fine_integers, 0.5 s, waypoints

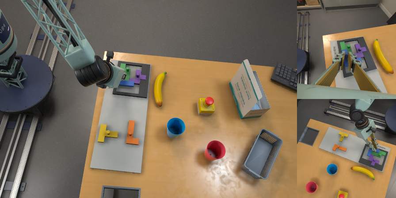R 802 -287 68, 21 53 -82, 93 -37 0, 13. Camera 892 -927 1057, 4 47 -88, 100 6 8
80159,-28661,6813,-22515,-15224,-6948,1346

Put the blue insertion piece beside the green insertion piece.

80160,-28661,6213,-22650,-15137,-6991,45
